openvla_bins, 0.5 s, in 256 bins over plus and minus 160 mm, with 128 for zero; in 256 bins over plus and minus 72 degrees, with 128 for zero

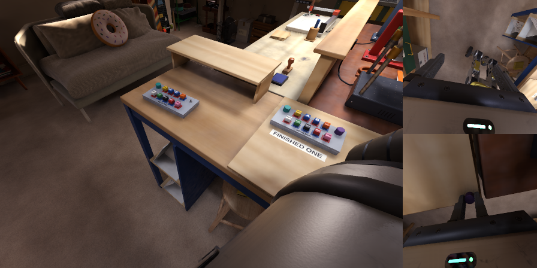R 699 80 477, 0 66 75, 64 -58 51, 21. L -422 128 48, 0 66 75, 62 -59 52, 110. Base. Head -34 49. Camera 436, 0 -66 -75

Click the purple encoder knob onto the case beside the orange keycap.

109 102 110 128 128 128 18 128 128 128 128 128 128 255 128 128 128 128 128
